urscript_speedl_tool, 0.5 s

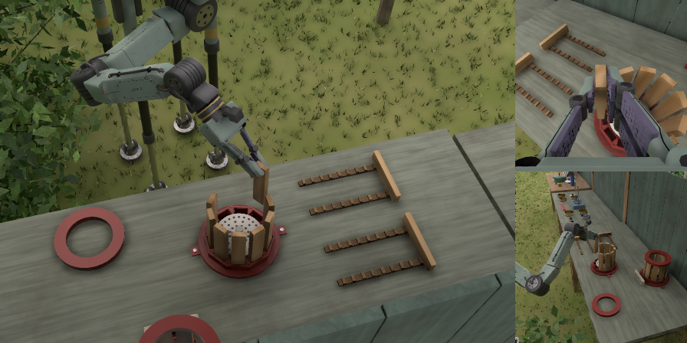R 47 1028 734, 65 57 -50, -63 4 -78, 13. Base. Camera 2058, 4 82 57, 100 -5 0

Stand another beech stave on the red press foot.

speedl(in_tool([-0.077, 0.009, 0.051, 0.01, 0.00, -0.05]), a=5)
rq_move(254)
set_base([0.000, 0.000, 0.000])
